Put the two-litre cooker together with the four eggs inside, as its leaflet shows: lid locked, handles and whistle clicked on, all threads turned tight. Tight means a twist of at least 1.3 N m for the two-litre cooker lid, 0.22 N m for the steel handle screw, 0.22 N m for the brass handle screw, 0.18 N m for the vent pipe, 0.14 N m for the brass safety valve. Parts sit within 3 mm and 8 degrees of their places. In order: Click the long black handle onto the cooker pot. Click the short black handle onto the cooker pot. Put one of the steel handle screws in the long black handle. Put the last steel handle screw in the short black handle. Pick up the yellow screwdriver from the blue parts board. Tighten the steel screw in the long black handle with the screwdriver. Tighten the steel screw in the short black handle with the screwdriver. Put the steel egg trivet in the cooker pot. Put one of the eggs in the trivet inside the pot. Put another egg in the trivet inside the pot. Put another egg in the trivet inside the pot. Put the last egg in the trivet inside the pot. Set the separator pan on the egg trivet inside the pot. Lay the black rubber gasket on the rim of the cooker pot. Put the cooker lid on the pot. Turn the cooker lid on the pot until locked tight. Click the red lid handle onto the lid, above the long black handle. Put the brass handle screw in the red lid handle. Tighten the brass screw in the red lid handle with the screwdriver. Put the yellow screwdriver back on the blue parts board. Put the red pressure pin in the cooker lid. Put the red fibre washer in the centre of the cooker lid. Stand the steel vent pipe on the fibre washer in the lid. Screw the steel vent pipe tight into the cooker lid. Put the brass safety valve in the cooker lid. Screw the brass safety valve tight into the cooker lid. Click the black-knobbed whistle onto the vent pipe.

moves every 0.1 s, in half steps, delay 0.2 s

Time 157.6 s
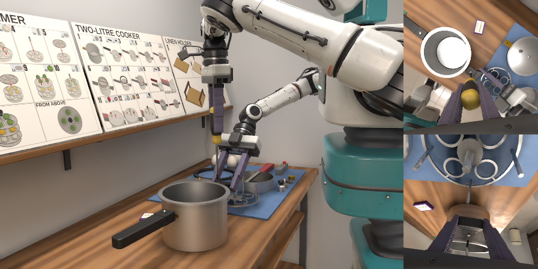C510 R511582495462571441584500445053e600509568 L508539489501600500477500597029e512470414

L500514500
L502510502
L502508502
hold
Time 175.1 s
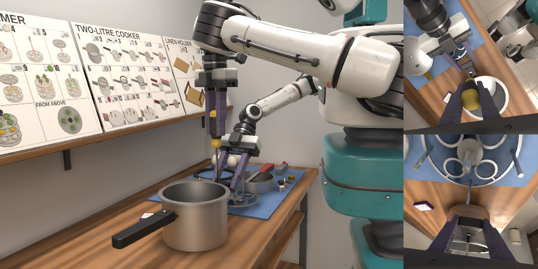C510 R511582495462571441584500445053e600509568 L508542489500600500559500420029e507481414

hold
hold
L500510500
hold
L500510500500502500500
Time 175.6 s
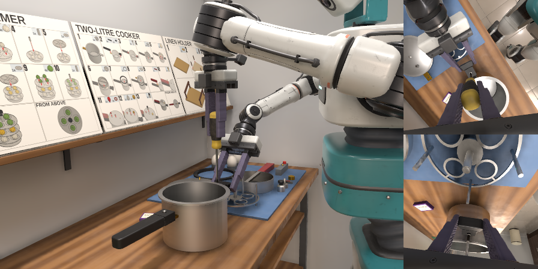C510 R512582495462571441584500445053e600509568 L508542489500600500559500420029e507481414

L500510500500506500500
L500510500500508500500
L498510500500508500500
L498510500500510500500
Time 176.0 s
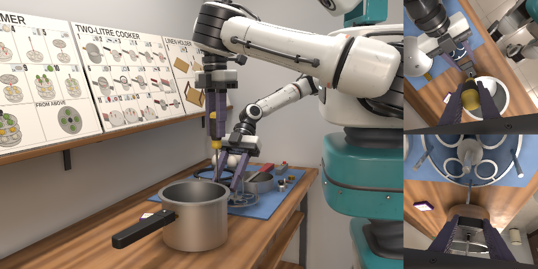C510 R512582495462571441584500445053e600509568 L508542489500600500558500419029e507481414

L500510500500512500500
L500510500500510500500
L500510500500508500500
L500510500500506500500
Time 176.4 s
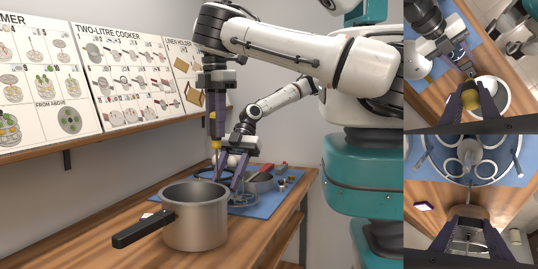C510 R512582495462571441584500445053e600509568 L508542489500600500553500415029e507482414

L500510500500506500500
L500510500500506500500
L500510500500506500500
L500510500500506500500
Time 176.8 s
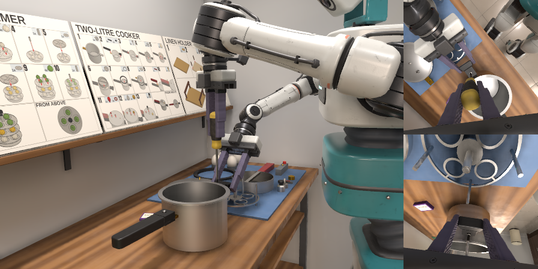C510 R512582495462571441584500445053e600509568 L508542489500600500550500414029e507482414

L500510500500506500500
L500510500498506500500
L500510500498506500500
L500510500500506500500
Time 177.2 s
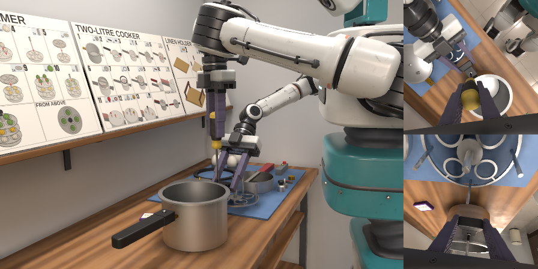C510 R512582495462571441584500445053e600509568 L508542489500600500548500412029e507482414

L498510500500506500500
L498510500500506500500
L500510500500508500500
L500510500500510502500
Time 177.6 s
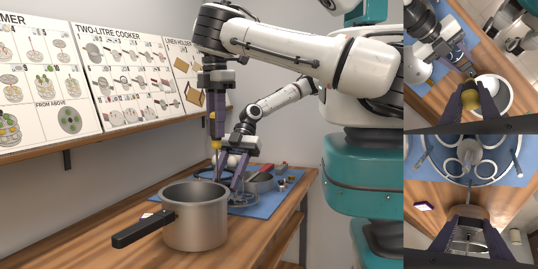C510 R512582495461571441584500445053e600509568 L508542489500600500546500411029e507482414

L500510500498510500500
L498510500498508500500
L500510500500508500500
hold
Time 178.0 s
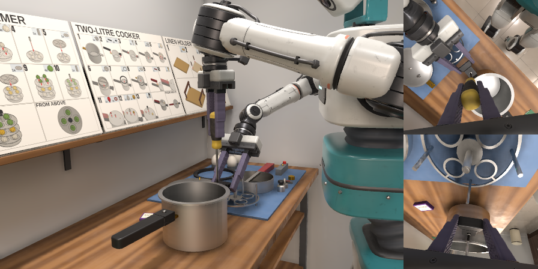C510 R512582495461571441583500445053e600509568 L508542489500600500543500410029e507482414

L500510500500506500500
hold
L500510500498506500500
L500510500498508500500
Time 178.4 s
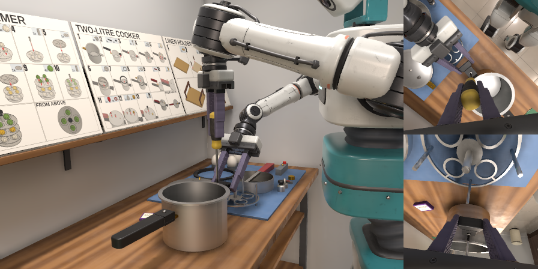C510 R512582495461571441583500445053e600509568 L508542489500600500540500408029e507482414

hold
L500510500500506500500
L500510500500506500500
L500510500500508500500
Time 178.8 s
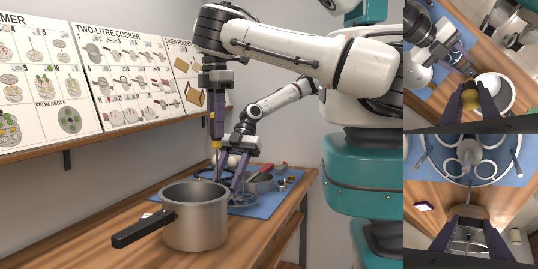C510 R512582495461571441583500445053e600509568 L508542489500600500538500408029e507482414

L500510500500510500500
L500510500500510500500
L500510500498510500500
hold
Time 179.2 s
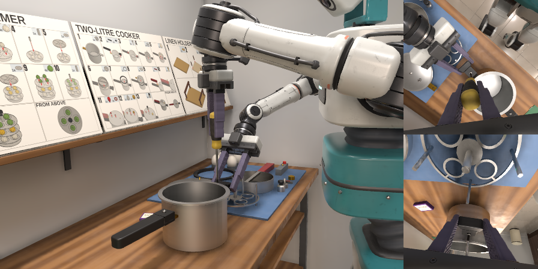C510 R512582495461571441583500445053e600509568 L508542489500600500535500406029e506482414

L500510500500506500500
L500510500500506500500
L500510500500508500500
hold
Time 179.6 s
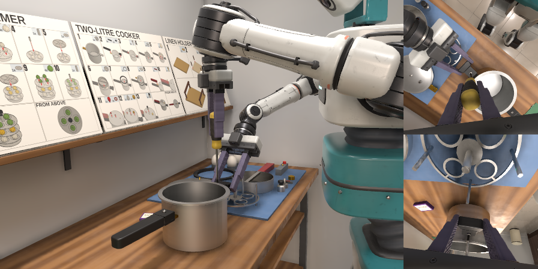C510 R512582495461571441583500445053e600509568 L508542489500600500532500405029e507482414

R500500500500500500500 L498500500500500500500
hold
hold
hold
